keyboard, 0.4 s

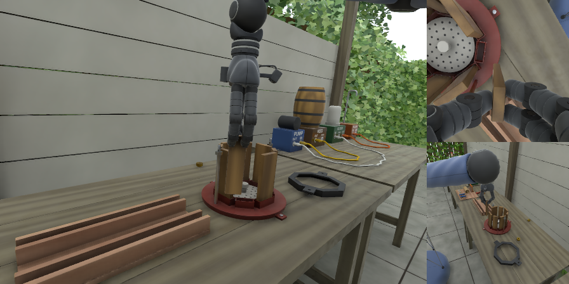R 62 91 510, -1 100 -3, 2 -3 -100, 7, tips 0 -15 176, 15 15 178, -15 14 178. Base. Camera 297, 1 20 98, 100 -6 0

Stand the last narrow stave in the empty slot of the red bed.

> d29 f7 w24 e5 x7
